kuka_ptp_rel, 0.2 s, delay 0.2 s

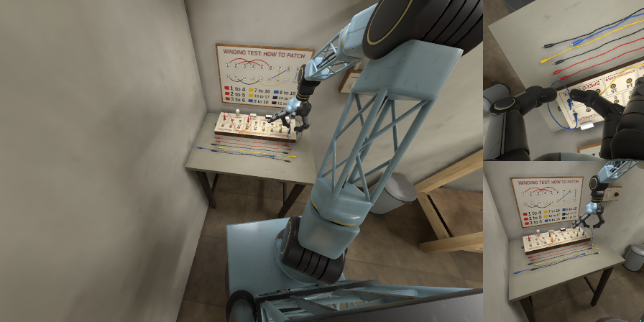R joints 29 26 16 106 -6 54 -60, 644 -158 173, -7 5 -100, 64 77 -1, 21, tips 0 -23 158, 30 125 157, 0 21 160, -30 125 157. Torso joints 445. Base. Camera 13 195 787, 58 -7 -81, -12 -99 0

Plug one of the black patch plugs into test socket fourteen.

PTP_REL {A1 -3.00, A2 -3.54, A3 -3.96, A4 5.42, A5 2.25, A6 -5.17, A7 16.85}
GRIP(20.5)
